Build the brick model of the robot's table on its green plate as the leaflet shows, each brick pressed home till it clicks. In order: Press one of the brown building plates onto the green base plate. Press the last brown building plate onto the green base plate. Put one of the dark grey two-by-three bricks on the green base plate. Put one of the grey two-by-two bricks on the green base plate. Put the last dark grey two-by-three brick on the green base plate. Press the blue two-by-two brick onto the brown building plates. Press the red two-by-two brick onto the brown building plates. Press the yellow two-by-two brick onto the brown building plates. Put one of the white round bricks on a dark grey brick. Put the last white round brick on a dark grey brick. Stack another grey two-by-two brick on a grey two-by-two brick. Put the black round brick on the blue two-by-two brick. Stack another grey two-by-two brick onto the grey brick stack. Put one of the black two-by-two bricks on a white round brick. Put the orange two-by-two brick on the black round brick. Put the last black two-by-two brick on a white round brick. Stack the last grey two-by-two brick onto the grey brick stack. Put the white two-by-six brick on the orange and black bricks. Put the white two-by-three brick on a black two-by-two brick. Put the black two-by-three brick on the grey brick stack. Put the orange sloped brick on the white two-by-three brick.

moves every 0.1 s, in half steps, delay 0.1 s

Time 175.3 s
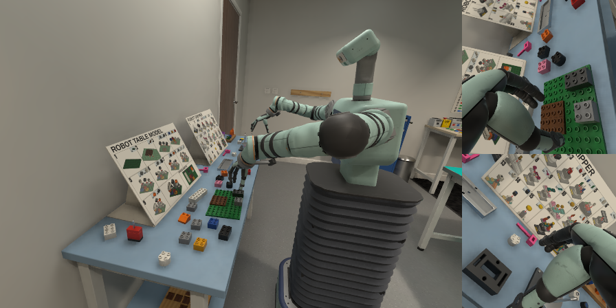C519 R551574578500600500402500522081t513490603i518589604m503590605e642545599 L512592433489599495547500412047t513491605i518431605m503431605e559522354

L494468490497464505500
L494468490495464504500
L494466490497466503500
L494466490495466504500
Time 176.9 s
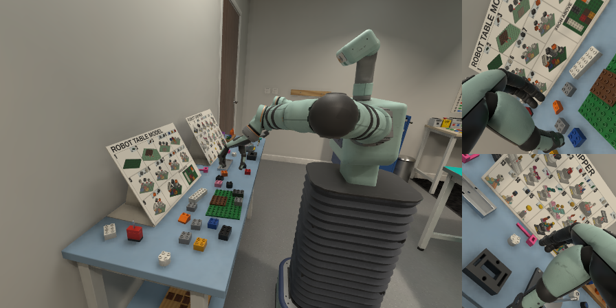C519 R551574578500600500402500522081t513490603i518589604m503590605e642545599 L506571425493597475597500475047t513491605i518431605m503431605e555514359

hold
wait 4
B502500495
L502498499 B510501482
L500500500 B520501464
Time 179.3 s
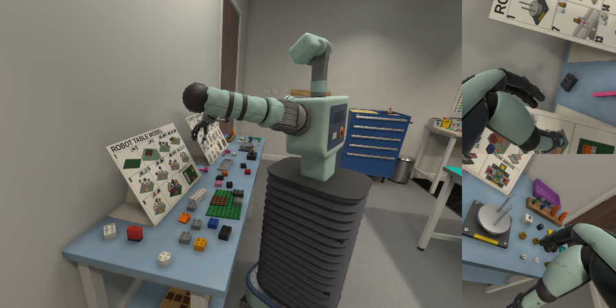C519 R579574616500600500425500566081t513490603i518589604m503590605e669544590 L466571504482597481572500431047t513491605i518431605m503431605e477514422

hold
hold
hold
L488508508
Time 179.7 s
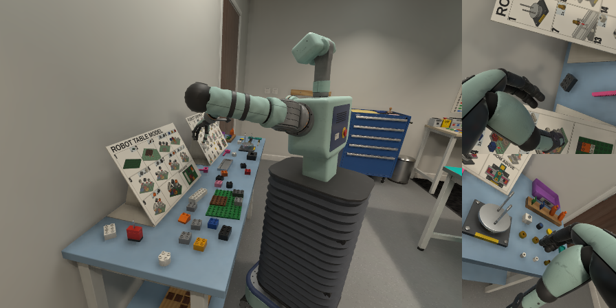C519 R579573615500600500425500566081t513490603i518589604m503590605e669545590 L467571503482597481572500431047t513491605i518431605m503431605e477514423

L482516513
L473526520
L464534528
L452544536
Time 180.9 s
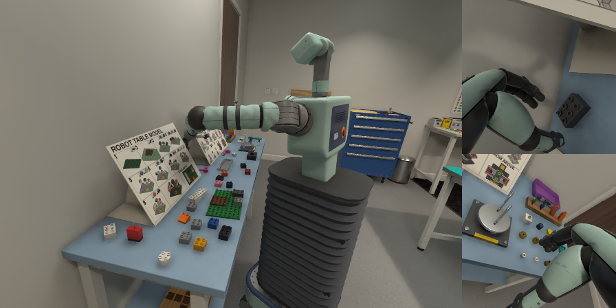C519 R579574616500600500425500566081t513490603i518589604m503590605e669545590 L438600526483597480573498432047t513491605i518431605m503431605e475534447

L486524509e505514522
L496512501
hold
hold
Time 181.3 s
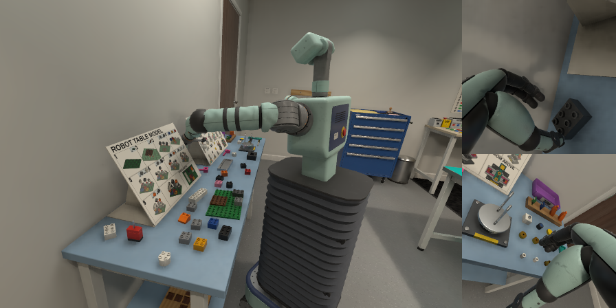C519 R579574616500600500425500566081t513490603i518589604m503590605e669545590 L435605528483597481573499432047t513491605i518431605m503431605e476538451

hold
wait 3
L499496498
hold
L502496499
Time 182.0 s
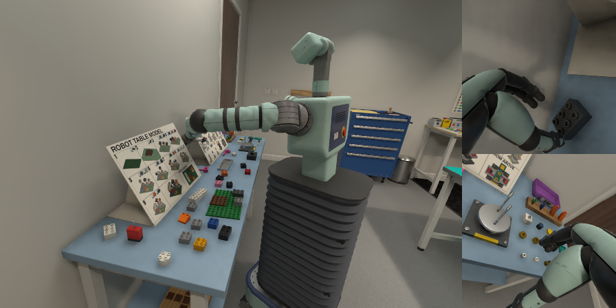C519 R579574616500600500425500566081t513490603i518589604m503590605e669545590 L435605529482597481573500432047t513491605i518431605m503431605e476538452

hold
hold
L503506497500502500500
L505518496
L505528496
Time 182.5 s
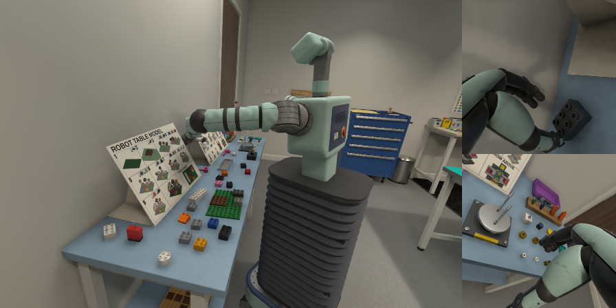C519 R579574616500600500425500566081t513490603i518589604m503590605e669545590 L435606529482597481573500431047t513491605i518431605m503431605e476538452

L502532499
L502528499
L500520497
L500508497
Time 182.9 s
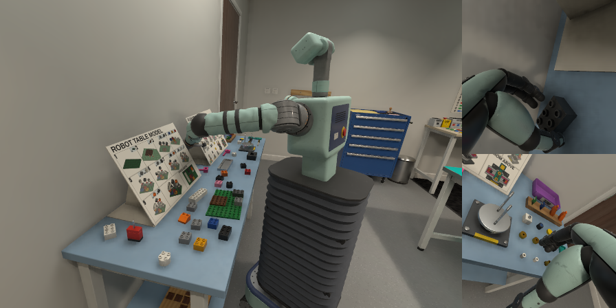C519 R579574616500600500425500566081t513490603i518589604m503590605e669545590 L436613529483597481572499431047t513491605i518431605m503431605e477542453

hold
hold
hold
Lt500494500i500505500m500505500
hold
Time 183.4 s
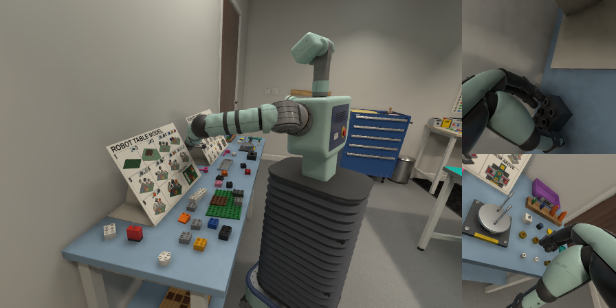C519 R579574616500600500425500566081t513490603i518589604m503590605e669545590 L436614529482597481572500431046t513490605i518432605m503431605e477543453

Li500505500m500505500
Lt500496500i500505500m500505500
Lt500496500i500505500m500504500
Lt500496500i500505500m500504500
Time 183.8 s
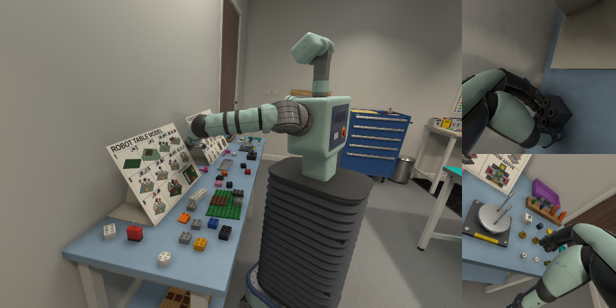C519 R579574616500600500425500566081t513490603i518589604m503590605e669545590 L436614529482597481572500431033t513484605i518438605m503438605e477543453

Lt500496500i500505500m500504500
Lt500500499i499500500m500504500
Lt500495499i500503499m500501500
Lt501483496i499510497m500503499
Lt502472492i500517495m501507498
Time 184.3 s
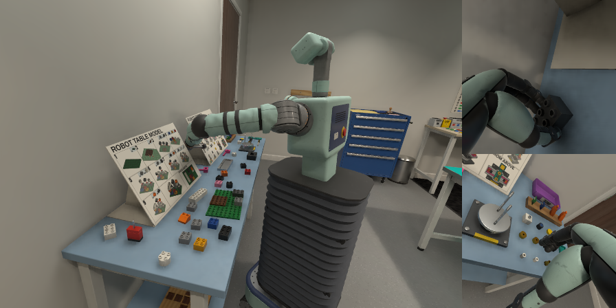C519 R579574616500600500425500566081t513490603i518589604m503590605e669545590 L436614529482597481572500431029t513483604i518441605m503441605e477543453

Lt503470490i499519494m501509497
L500490497501502502500i499520493m500510496
L503474497m500511496
L505460496500506500500
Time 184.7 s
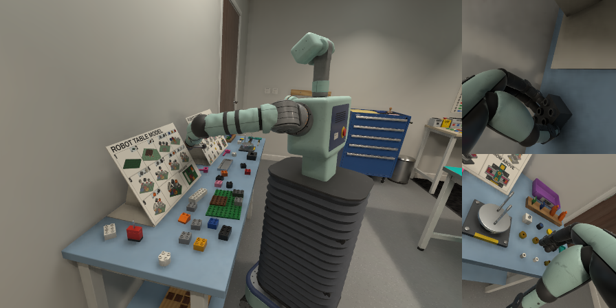C519 R579574616500600500425500566081t513490603i518589604m503590605e669545590 L436613529482597481572500431026t513480604i517442605m504441605e477543453

L507452496500516500500t503471489
L518448493500526500500
L535444489500532500500
L550452484500534500500e494462458
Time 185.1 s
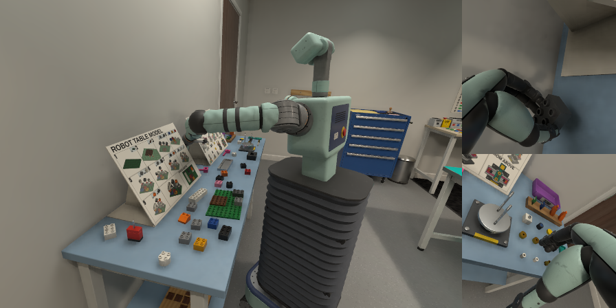C519 R579574616500600500425500566081t513490603i518589604m503590605e669545590 L438604528479596484563501423026t513480604i517442605m503442605e475537447

L560468484499536498500
L567484483499536498500
L572492486500534497500
L575498489500534497500
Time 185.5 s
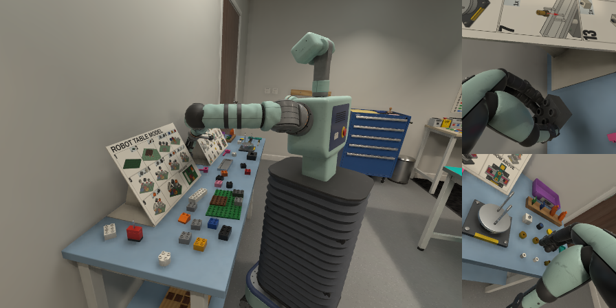C519 R579574616500600500425500566081t513490603i518589604m503590605e669545590 L450597525475596489541500409026t513480604i517442605m503442605e474531438

L573500493499536498500
L572500502499536498500
L573502509499536498500
L573502515500536500500
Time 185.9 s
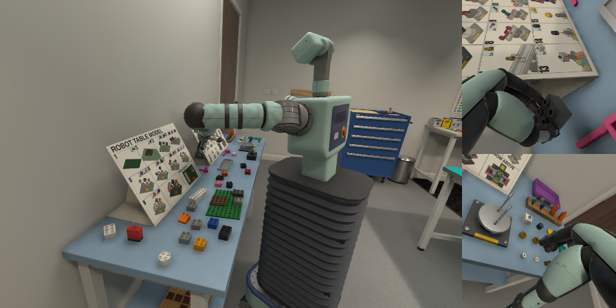C519 R579574616500600500425500566081t513490603i518589604m503590605e669545590 L466597525474596496515500401026t513480604i517442605m503442605e474530433

L571500519502534499500
L568500521500534497500
L566500525499536498500
L564502527500536500500e500498537
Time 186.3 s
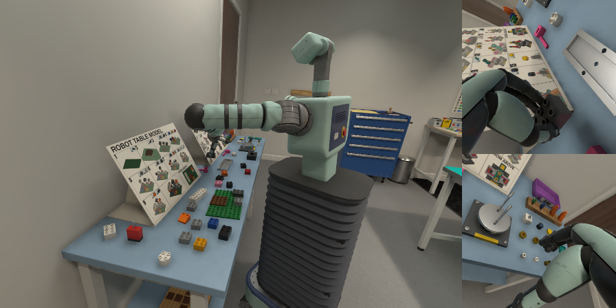C519 R579574616500600500425500566081t513490603i518589604m503590605e669545590 L481597529474596503488500401026t513480604i517442605m503442605e474531437

L566500528500536500500e499498540
L567500527500534500500e501500541
L564500527502534499500
L559500523502532499500
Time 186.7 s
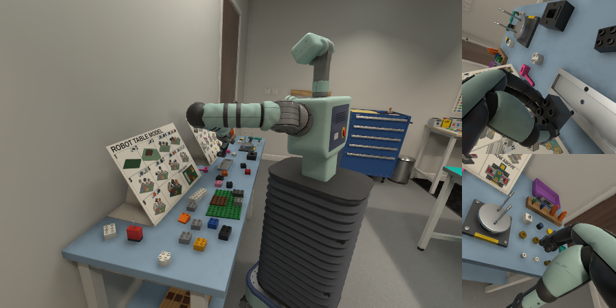C519 R579574616500600500425500566081t513490603i518589604m503590605e669545590 L496598536475596510462499408026t513480604i517442605m503442605e474531445

L551500520500528500500
L543498516500522500500
L530498511500516500500
L518498506500510500500
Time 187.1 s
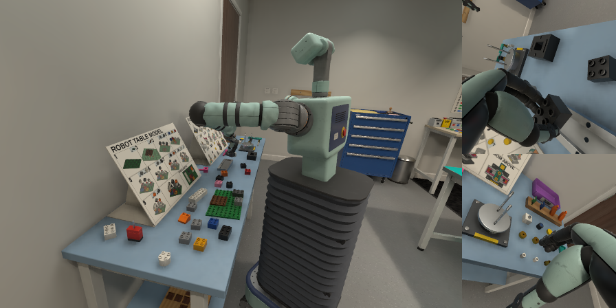C519 R579574616500600500425500566081t513490603i518589604m503590605e669545590 L507599541478596515443499418026t513480604i517442605m503442605e475531453

hold
hold
hold
hold
B499501501
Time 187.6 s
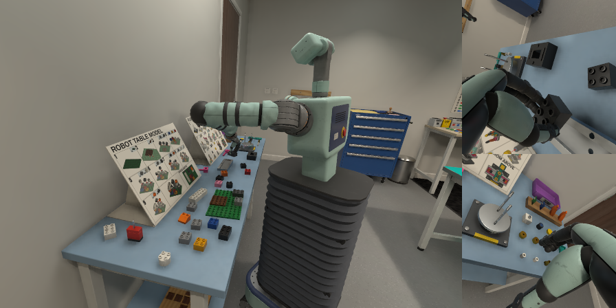C519 R579574616500600500425500566081t513490603i518589604m503590605e669545590 L510599542478596516439499421026t513480604i517442605m503442605e476531455

B494506509
B484516525
L501496489502500499500 B472526540
B465533550
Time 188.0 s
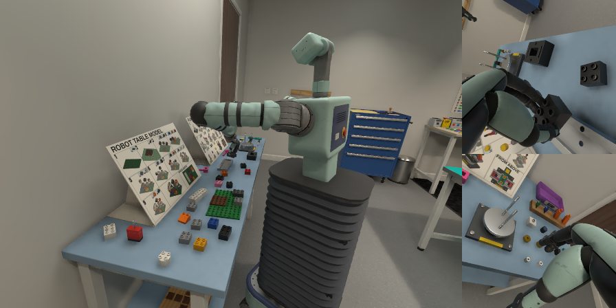C519 R574575612500600499423500563081t513490603i518589604m503590605e665544588 L507599536478596514442498419026t513480604i517442605m503442605e477531445

B462536555
B464534553
L504498507 B471527543
B481518528
